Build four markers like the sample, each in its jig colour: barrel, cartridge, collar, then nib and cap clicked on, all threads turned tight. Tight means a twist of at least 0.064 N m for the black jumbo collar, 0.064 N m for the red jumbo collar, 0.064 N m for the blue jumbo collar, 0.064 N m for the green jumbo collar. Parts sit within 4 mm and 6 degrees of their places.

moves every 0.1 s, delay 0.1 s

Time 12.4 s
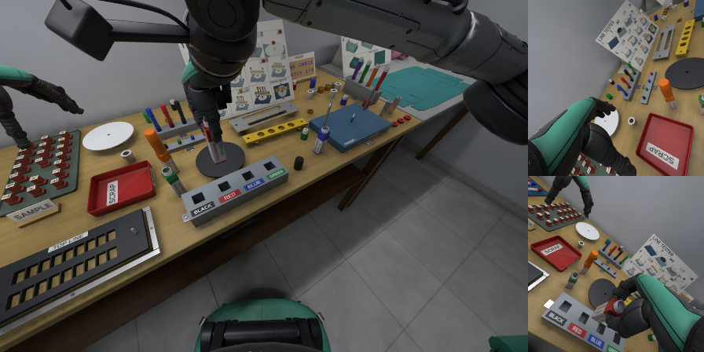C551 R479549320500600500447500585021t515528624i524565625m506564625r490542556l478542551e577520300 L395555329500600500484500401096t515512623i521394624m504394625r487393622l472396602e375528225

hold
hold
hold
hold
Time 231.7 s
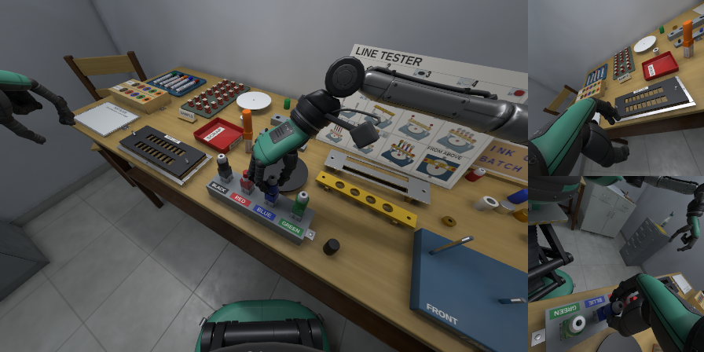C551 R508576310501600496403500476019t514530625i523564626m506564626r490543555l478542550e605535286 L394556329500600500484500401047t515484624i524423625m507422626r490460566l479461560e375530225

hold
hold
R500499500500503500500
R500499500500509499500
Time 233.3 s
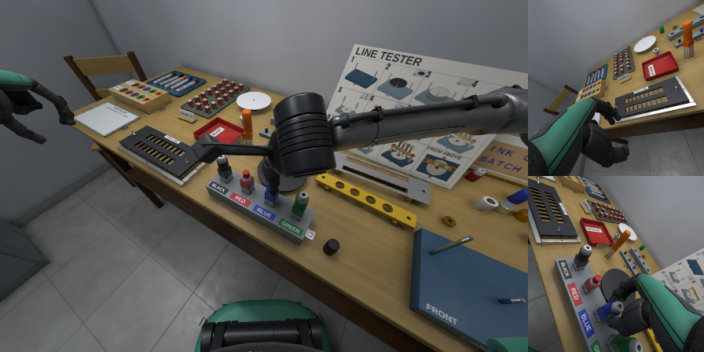C551 R508576311500600496507504600020t514529625i523564626m506564625r490543555l478542550e592524295 L394556329500600500484500401047t515484624i524423625m507422626r490460566l479461560e375530225

R501500500500555495500e445452506
R502500500500555495500e447453497
R501500500500555496500e453457491
R501500500499555497500e460469490
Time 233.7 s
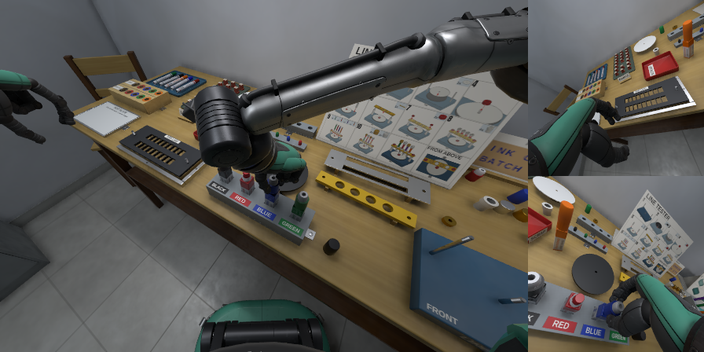C551 R508576311501600497577501564020t514529625i523563625m506564625r490543555l478542550e569506297 L394555329500600501484501401047t515484624i524423625m507422626r490460566l479461560e375530225

R501500499499548497500e468481492
R501501499500537498500e470476486
R501500500500524499500e473473482
hold
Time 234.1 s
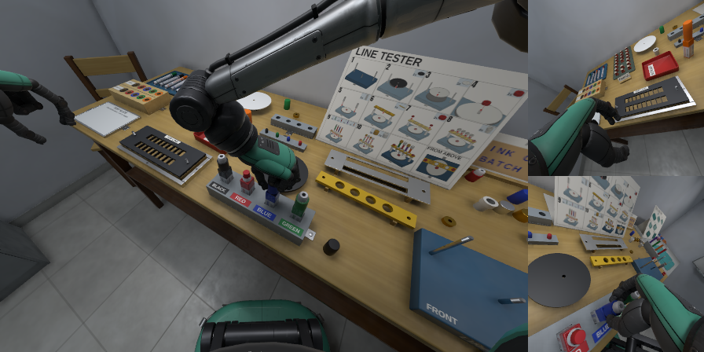C551 R508577310501600496600499505020t514529625i523563625m506564625r490543555l478542550e555494292 L394556329500600500484500401047t515484624i524423625m507422626r490460566l479461560e375530225

R500500499499502500500
hold
R501500500500500500500
Rt504514496m500494498
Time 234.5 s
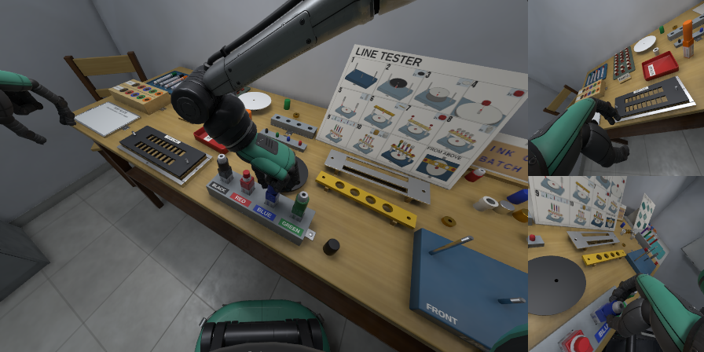C551 R508576310501600496600499490020t514529625i523563625m506564625r490543555l478542550e551490290 L394556329500600500484500401047t515484624i524423625m507422626r490460566l479461560e375530225

R500500500500498500500t502507498i500496499m500497499
R500500500500495500500t499500500i500499500m500499500
R500500500500483500500t499499500i500501500m500501500
R500500500499463502500t499499500i499502500m500502500e509490493
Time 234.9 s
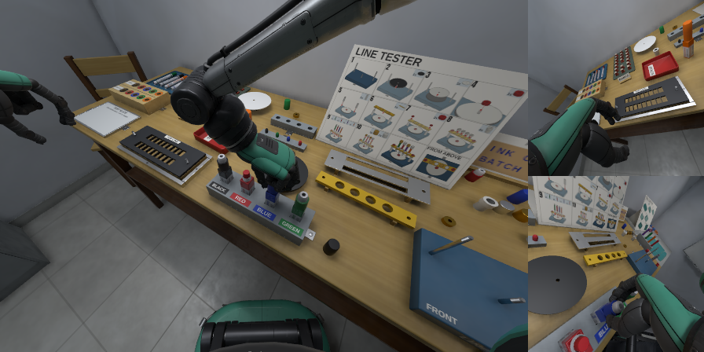C551 R508576311501600496600499492020t514528624i524564626m506564625r490543555l478542550e551490290 L394556329500600500484500401047t515484624i524423625m507422626r490460566l479461560e375530225

R500500499499450503500t500499500i500503500m500503500
R500500498499447502500t500498500i500503500m500503500e532497499
R500499499499447502500t500494500i500506500m500506500r500500503l500499503e543508505
R500500500499447503500t501495500r500499504
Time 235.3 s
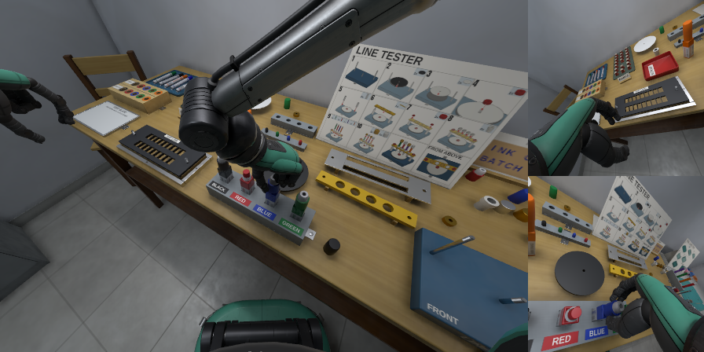C551 R508576310501600496583501556026t514526625i523567626m506567625r490543555l478542550e559487288 L394555329500600501484501401047t515484624i524423625m507422626r490460566l479461560e375530225

R500500500500446503500i500504500r500498507l501498506
R500499499500446503500r500499504l501499503
R500500499499447503500
R501500499499447504500r500500502l501499503e556519483
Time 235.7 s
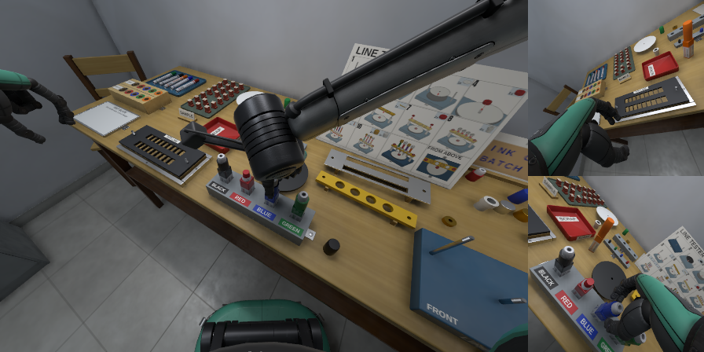C551 R508576310502600496517504599035t515521625i523572626m506572625r490541562l478540556e580490286 L394556329500600500484500401047t515484624i524423625m507422626r490460566l479461560e375530225

R501500500499448504500l500499504
R501499500500452503500l500499503e540519482
R501499501500455503500r500500502
R500499501499459503500
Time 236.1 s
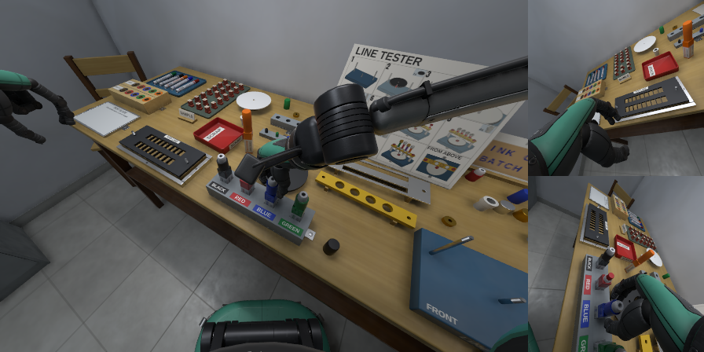C551 R508576310502600496450505587036t515521625i523572626m506572625r490541564l479539559e601499279 L394556329500600500484500401047t515484624i524423625m507422626r490460566l479461560e375531225

R500499502499461503500e516525499
R500500502499461503500r500499501e512539507
R501500501499460503500e508550511
R501501501499458502500e500547515
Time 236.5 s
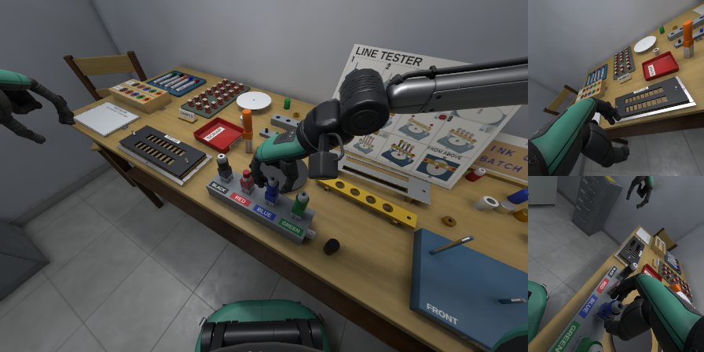C551 R508576310502600496406503535036t515521625i523572626m506572625r490541565l478539559e609510279 L394556329500600501484501401047t515484624i524423625m507422626r490460566l479461560e375530225

R501500501500453502500
R500500500500448503500
R499499500499446503500e470513525
R500500500499446502500
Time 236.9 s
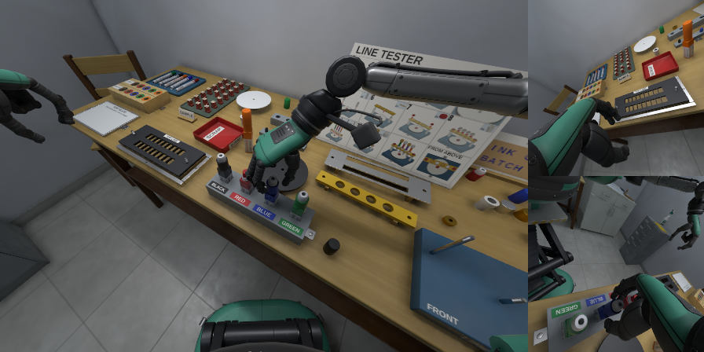C551 R509576310502600496403501477036t515521625i523572626m506572625r490540566l478539559e604525286 L394555329500600500484500401047t515484624i524423625m507422626r490460566l479461560e375530225

R500500500500446502500e457506526
R500501500500447502500
R499501501500455502500e461496517
R499500501500466501500
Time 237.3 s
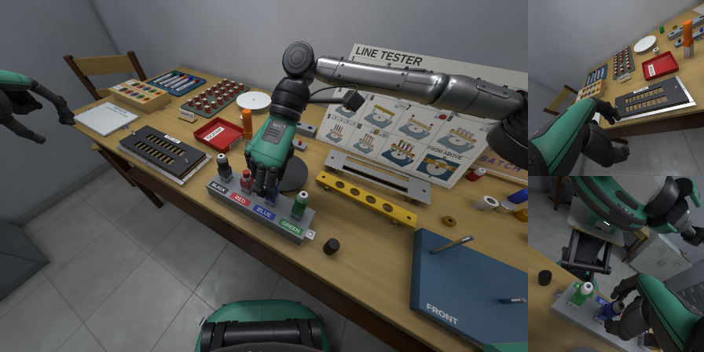C551 R509576310501600496458496409036t515521625i523572626m506572625r490540566l478539559e588529297 L394556329500600500484500401047t515484624i524423625m507422626r490460566l479461560e375530225

R500500500501481500500
R501500500501493499500
R501500500500499499500
hold
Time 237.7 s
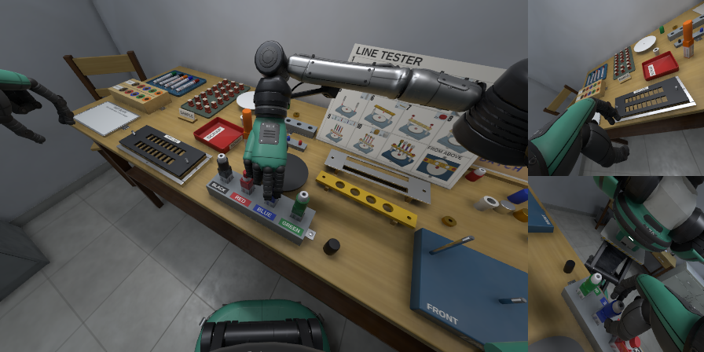C551 R508576310501600496490496401036t515521625i523572626m506572625r490540566l478539559e580528300 L394556329500600500484500401047t515484624i524423625m507422626r490460566l479461560e375530225

hold
hold
R500500499503500501500t500506500i500495500m500495500
R500501499504500501500i500494500
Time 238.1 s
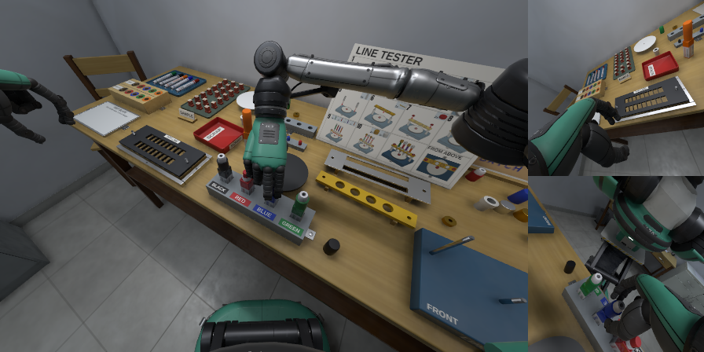C551 R509576310501600496489496401036t515521625i523572626m506572625r490540566l478539559e579528300 L394556329500600500484500401047t515484624i524423625m507422626r490460566l479461560e375530225

R501500499503500501500t500506500i500494500m500495500
R500500500t500506500i500494500m500495500
R500500500500503500500t500505500i500494500m500495500
R500500500500510500500t500501500i500494500m500499500e508497497
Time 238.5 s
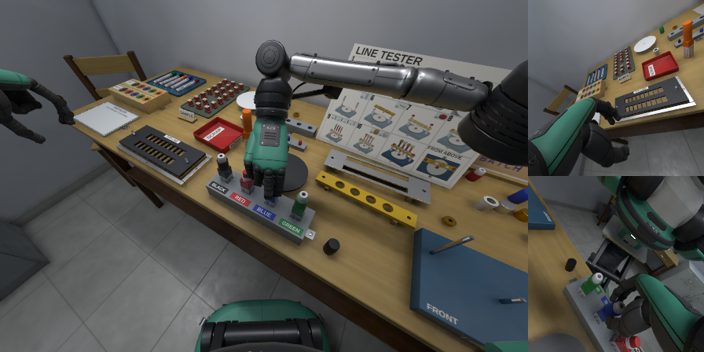C551 R508577310500600500490500401023t515527625i523565626m506567626r490540566l478539559e581528299 L394556329500600500484500401047t515484624i524423625m507422626r490460566l479461560e375530225

R500500500500527500500t500504499i500498499m500498499
R500500500500544500500t501509497i500497498m500496498r500501499l500501499e535498485
R501500499500552500500t502515496i499496498m500494498r500500497l501500497
R501499499500554500500i499494498m500493497l501501497e542494475
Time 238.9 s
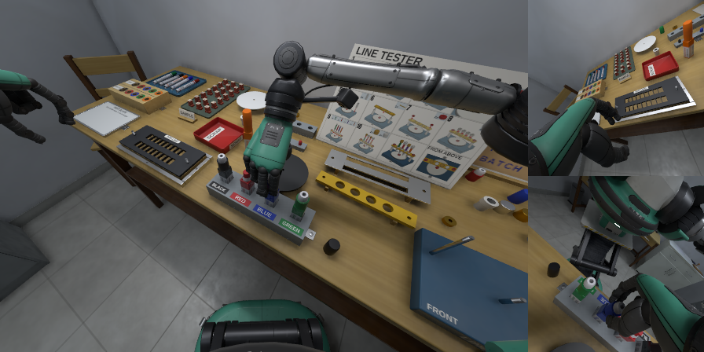C551 R508577310500600500453500412021t514528625i524563626m506565626r490540566l478539559e590527296 L394556329500600500484500401047t515484624i524423625m507422626r490460566l479461560e375530225

R500499500500555500500t502514496r500500497
R499499500500554500500i499493498r500500497l501501498
R499499499500550500500l500500498e526482475
R500499499500547500500r500500497l500500498e517475479
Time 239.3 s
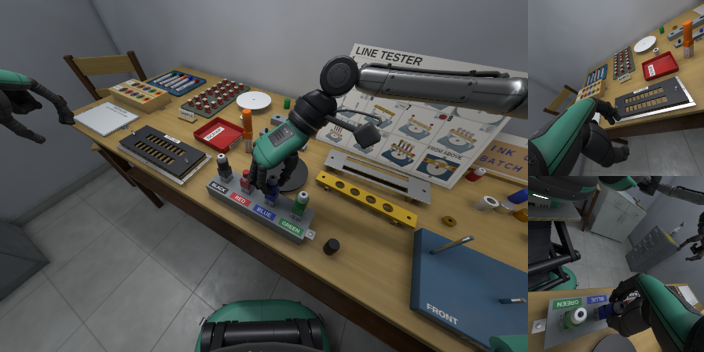C551 R508577310501600500404501473019t515530624i524563625m507565625r491540562l479540556e606524285 L394556329500600500484500401047t515484624i524423625m507422626r490460566l479461560e375530225

R500498500501544500500
R499499499500541500500r499500497l500501498
R499500499500540500500
R500500500500542500500e493492504
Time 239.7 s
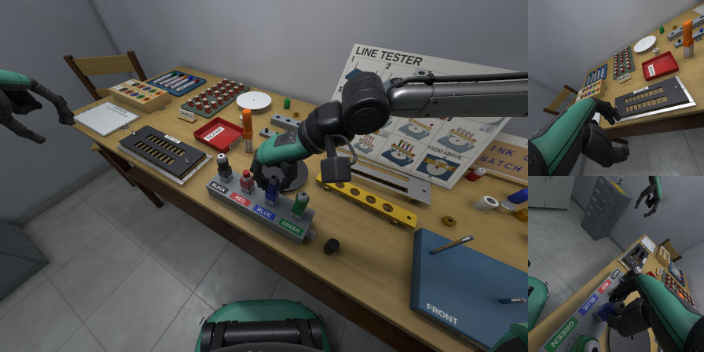C551 R508577310501600500407501538019t515530624i524563625m507565625r490540559l479540554e611515279 L394556329500600500484500401047t515484624i524423625m507422626r490460566l479461560e375530225

R500499501500545499500t503513496r500501499l500501498
R499500501500548499500
R499500501500551499500
R500500501500553499500r500501499e453485527
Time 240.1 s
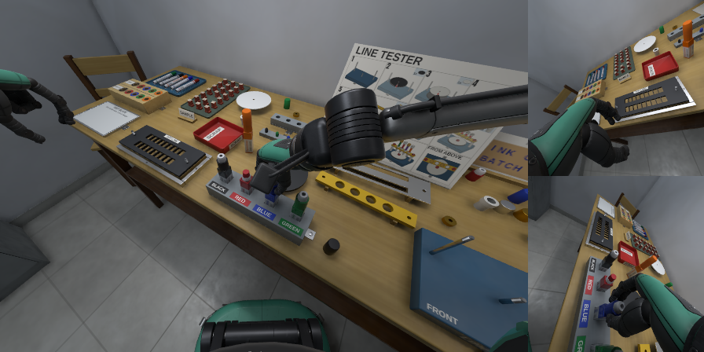C551 R508577310500600499450501586019t515530624i524563625m507565625r490541557l478541551e604511283 L394555329500600500484500401047t515484624i524423625m507422626r490460566l479461560e375530225

R500499501500554499500
R500499501500555498500
R500500500500555498500m499493498r500502499e447497520
R500500499500555498500e446483509
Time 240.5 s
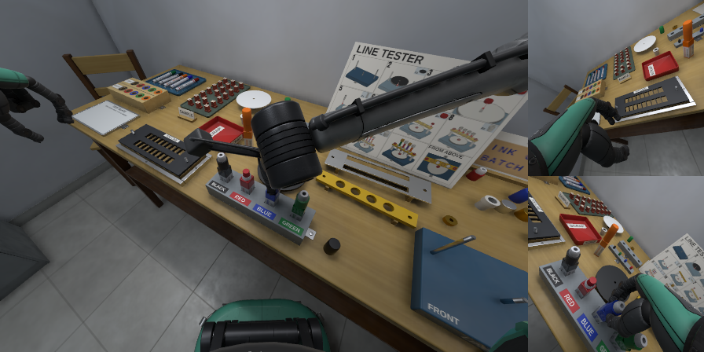C551 R508576310499600500527501596019t516530624i524563625m507565625r490542556l478541551e584506293 L394555329500600500484500401047t515484624i524423625m507422626r490460566l479461560e375530225

R500500499499555498500e449472499
R500499500499555499500
R500499500500555499500e468497501
R501501499499548498500e464474487
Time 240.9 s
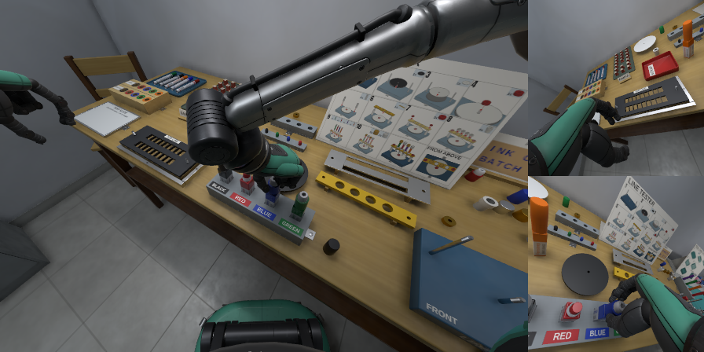C551 R508577311499600500588501547019t516530624i524563625m506565625r490543556l478541551e565500296 L394556329500600500484500401047t515484624i524423625m507422626r490460566l479461560e375530225

R501500499499536499500e459455472
R500498500501523500500e468465474
R500499500501511500500
Re496497497
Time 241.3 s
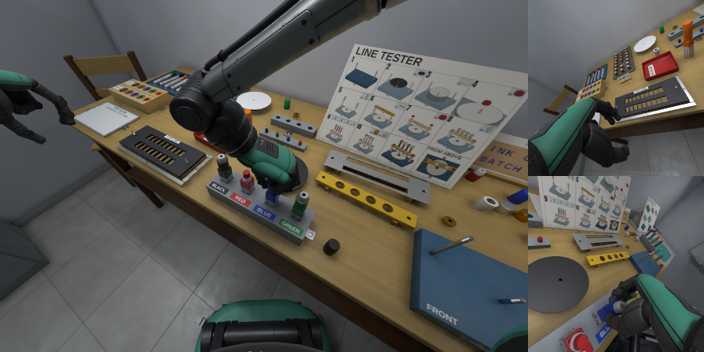C551 R508577310500600500600500493019t516530624i524563625m506565625r490543556l478541551e550487287 L394556329500600500484500401047t515484624i524423625m507422626r490460566l479461560e375530225

R501500501
Rt501513496
hold
hold
